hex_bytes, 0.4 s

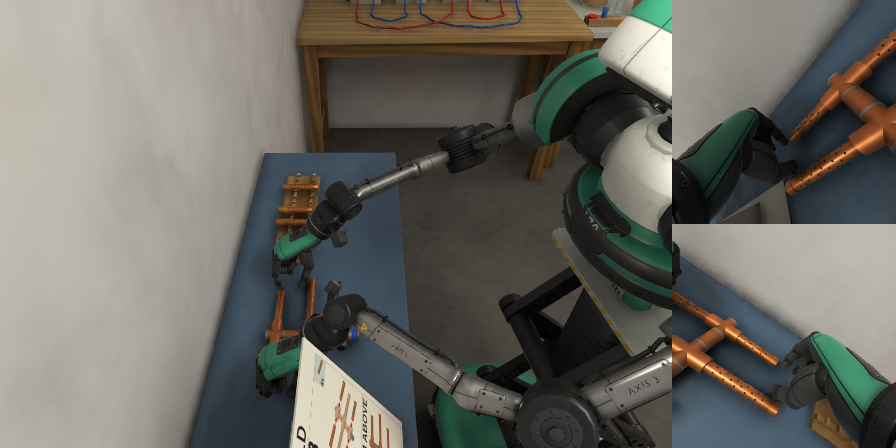R -124 812 668, -8 97 -21, -99 -10 -10, 14, tips 15 27 124, 15 67 126, 7 44 74, -10 40 66, -21 39 59. L -130 813 421, -10 95 -29, 99 10 -2, 14, tips 15 -26 124, 15 -67 126, 6 -44 74, -10 -40 66, -22 -39 60. Base. Camera 837, -2 69 72, 100 3 0

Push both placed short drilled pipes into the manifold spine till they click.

85580F838800800800DC78008008008008008008008008008008008008008008008797FE8167F77E5805DC1800800800800800800800800800800800800800800800800800800
